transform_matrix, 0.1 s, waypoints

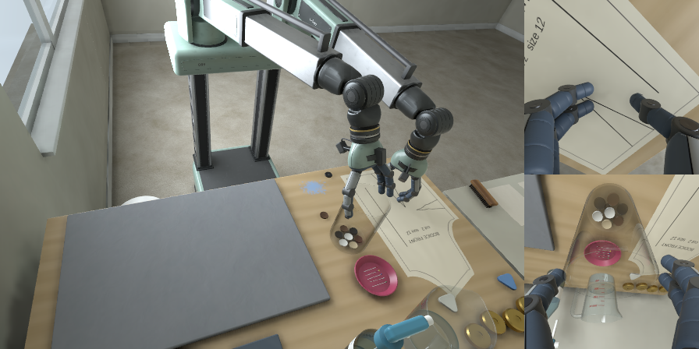R 812 53 160, 44 13 -89, -28 96 0, 111, tips 0 -64 146, 12 64 147, -12 64 147. L 726 237 45, 0 0 -100, -80 -60 0, 41, tips 0 30 145, 12 -28 146, -12 -28 146. Camera 1142 -363 679, -64 28 -72, 31 95 9
right matrix: -0.851 -0.284 0.441 0.812 -0.254 0.959 0.128 0.053 -0.460 -0.003 -0.888 0.160; gripper: 0.111; thumb: 0.000 -0.064 0.146; index: 0.012 0.064 0.147; middle: -0.012 0.064 0.147
left matrix: 0.599 -0.800 0.004 0.726 -0.800 -0.599 -0.003 0.237 0.005 -0.002 -1.000 0.045; gripper: 0.041; thumb: 0.000 0.030 0.145; index: 0.012 -0.028 0.146; middle: -0.012 -0.028 0.146

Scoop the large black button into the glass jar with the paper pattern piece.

right matrix: -0.856 -0.276 0.438 0.811 -0.247 0.961 0.122 0.051 -0.454 -0.004 -0.891 0.142; gripper: 0.110; thumb: 0.000 -0.067 0.145; index: 0.012 0.065 0.146; middle: -0.012 0.065 0.146
left matrix: 0.606 -0.796 0.006 0.725 -0.796 -0.606 -0.005 0.236 0.008 -0.002 -1.000 0.031; gripper: 0.042; index: 0.012 -0.029 0.146; middle: -0.012 -0.029 0.146
